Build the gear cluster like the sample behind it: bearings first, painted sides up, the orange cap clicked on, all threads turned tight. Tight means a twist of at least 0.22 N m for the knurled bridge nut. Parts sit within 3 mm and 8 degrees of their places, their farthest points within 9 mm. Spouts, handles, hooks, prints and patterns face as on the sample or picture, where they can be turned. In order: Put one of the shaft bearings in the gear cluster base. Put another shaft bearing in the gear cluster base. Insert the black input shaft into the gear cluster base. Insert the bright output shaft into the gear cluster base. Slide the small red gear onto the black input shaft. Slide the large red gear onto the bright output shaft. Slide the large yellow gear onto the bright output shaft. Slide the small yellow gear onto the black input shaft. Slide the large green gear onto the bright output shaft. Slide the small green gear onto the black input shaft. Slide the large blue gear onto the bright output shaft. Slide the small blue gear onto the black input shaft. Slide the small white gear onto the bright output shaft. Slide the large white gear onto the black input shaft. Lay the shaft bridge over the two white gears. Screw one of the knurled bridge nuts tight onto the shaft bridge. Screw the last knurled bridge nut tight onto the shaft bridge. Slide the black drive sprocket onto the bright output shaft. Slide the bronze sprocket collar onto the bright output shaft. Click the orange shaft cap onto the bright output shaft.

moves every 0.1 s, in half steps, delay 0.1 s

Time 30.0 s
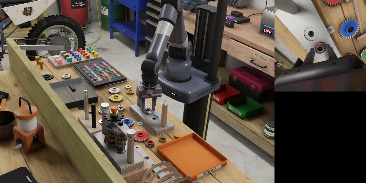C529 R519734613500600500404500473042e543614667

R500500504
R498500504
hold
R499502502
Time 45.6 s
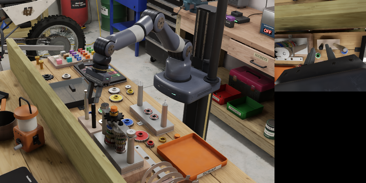C529 R458697573479595477428501569036e521635654

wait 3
R503514503
R503532503
R501546503
R499552502
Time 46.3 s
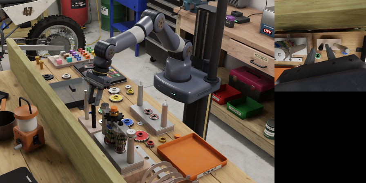C529 R458705573479595477428501569036e520635653

R500546504
R500534504
R501516503
R501506503
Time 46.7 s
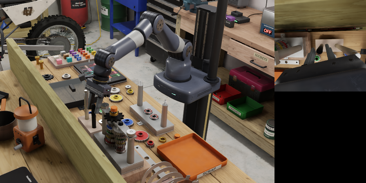C529 R458711573479595477428501569036e520637652

hold
R501498503500500500464
hold
hold
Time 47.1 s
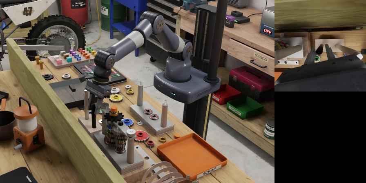C529 R458712573479595478428501569026e520637652

hold
hold
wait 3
R501474503
R501446503
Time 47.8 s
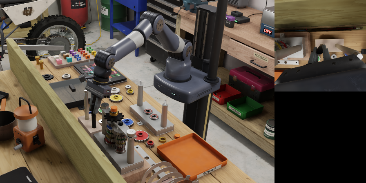C529 R458711573479595478428501569018e520636653

R505416504
R514400508
R538402517
R564422528
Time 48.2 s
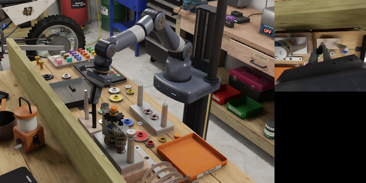C529 R462691575479595478428501569018e524630656

R584458537
R595486542
R601506545
R601514545
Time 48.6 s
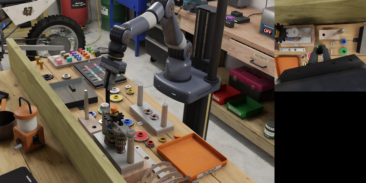C529 R479687582479595477428501569018e537616667

R599516544
R601518545
R601516545
R601516545
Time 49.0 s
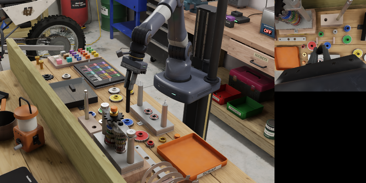C529 R500691591479595478428501569018e548608678

R601516545
R595518542
R577526534
R549530522
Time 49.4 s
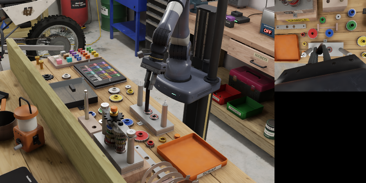C529 R521696600479595478428500570018e556604687

R525524513
R506512505
hold
hold
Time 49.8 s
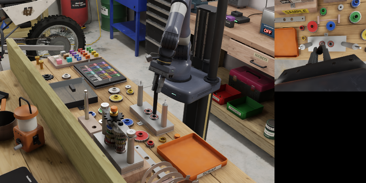C529 R526701602479595478428500570018e557604686

hold
hold
hold
R499498502
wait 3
R499506502
R499514502
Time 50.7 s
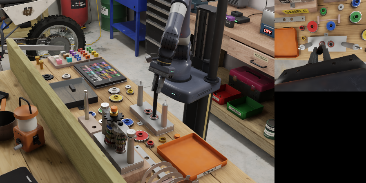C529 R526701602479595478428501570018e557604686

R499518502
R499518502
R499524502
R499532502
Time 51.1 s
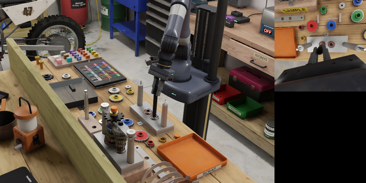C529 R526705602479595478428500570018e556605684

R499536502500500500500
R499532502
R498528504
R498524504
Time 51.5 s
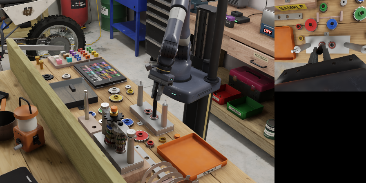C529 R526712602479595478428500570018e555606680

R499522502
R499528502
hold
hold
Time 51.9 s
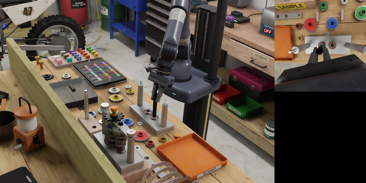C529 R526712602479595478428500570018e555606680

R498518504
R498510504
R499504502
R499500502
hold
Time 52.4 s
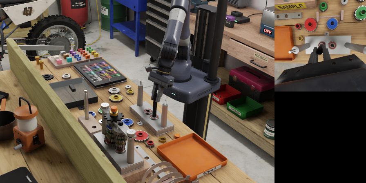C529 R526712602479595478428501570018e555606680

hold
R498500504501500498513
hold
R499500502
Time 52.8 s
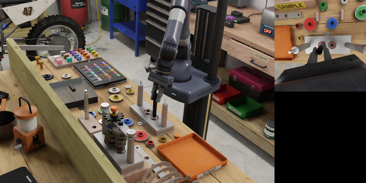C529 R526713602480596478428501570030e555606680

hold
R499488502
R499466502
R495440502
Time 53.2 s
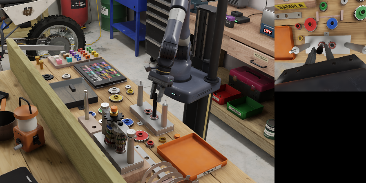C529 R526709602480596478428501569031e555606682

R485416500
R460416496501500498505
R430434491503500499500
R409462488503500497500
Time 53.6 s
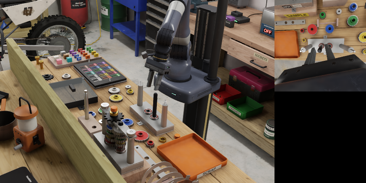C529 R517693600481596479428501569036e554604686

R399484486503500497500
R395494486503500497500
R396498487503500497500
R396498487503500497500
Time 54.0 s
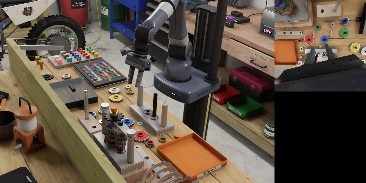C529 R492691596484597482428501569036e545609678

R393498485503500497500
R395498486503500497500
R395498486503502497500
R399498486503502497500
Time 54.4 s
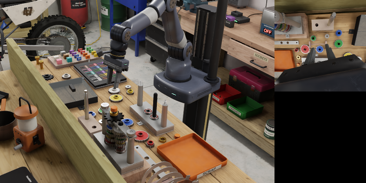C529 R472690593487598484428501569036e531618668

R395496486503500499500
R405496488503500499500
R425496491501500498500
R450498493
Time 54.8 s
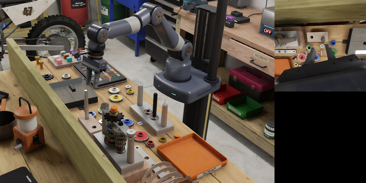C529 R450690590489598487428501569036e516632660

R473496497500500500500
R491496500
R499498502
hold
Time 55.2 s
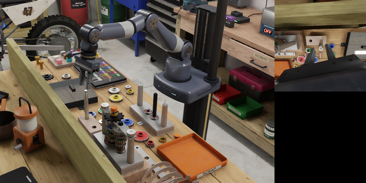C529 R448690590489599487428501569036e513637658

hold
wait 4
R503514503
R503534503
R502548501
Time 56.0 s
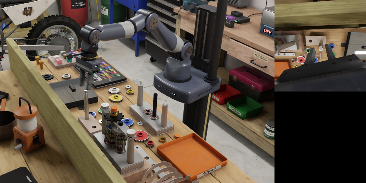C529 R448693590489598487428501569036e513636659

R502552501
R501546503
R501534503
R501518503
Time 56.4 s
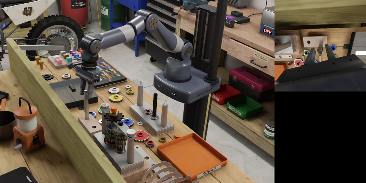C529 R448704589489599487428501569036e513637658

R501504503
hold
R501496503500500500464
R501498503
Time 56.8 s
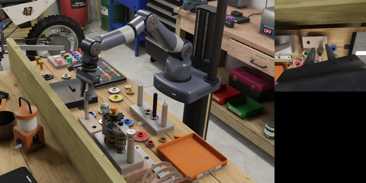C529 R448704589489599487428501569032e513637658

hold
hold
hold
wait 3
R501474503
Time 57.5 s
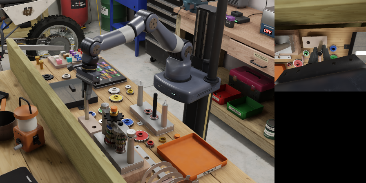C529 R448704589489599487428501569018e513637658

R501448503
R505416504499502502500
R515398507499504502500
R540404513500508500500
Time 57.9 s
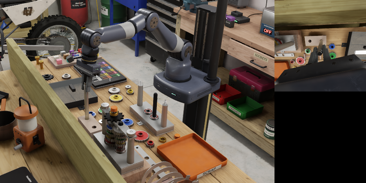C529 R450689590488598487429501570018e515634659

R566424523500514500500
R586458532500518500500
R597488537500520500500
R605508536500522500500
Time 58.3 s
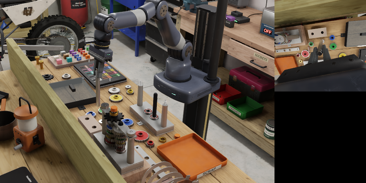C529 R467679596487598489438500579018e528619668

R605514536500522500500
R606516538501522498500
R604514537499520497500
R602516537500520500500
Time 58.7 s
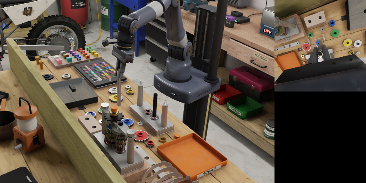C529 R490683603485599491452501588018e543609678

R604516537500522500500
R604516537501522498500
R597516537501520498500
R579526529501518498500
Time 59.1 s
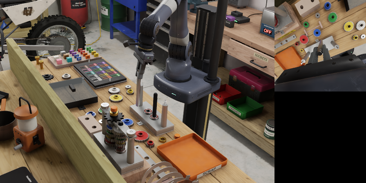C529 R512688611484599494467500594018e553604688

R553530519500512500500
R526524511500506500500
R508512506
R499502502
